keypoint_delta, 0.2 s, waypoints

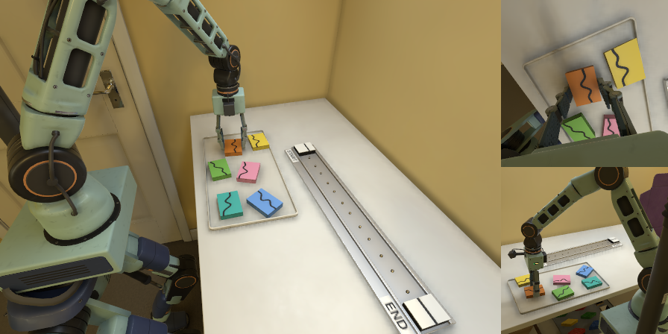R -80 494 729, 0 100 0, 100 0 7, 57. Base. Camera 526, -2 64 77, 100 4 0

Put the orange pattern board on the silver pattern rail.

R500487500509500501491500499 B500500500
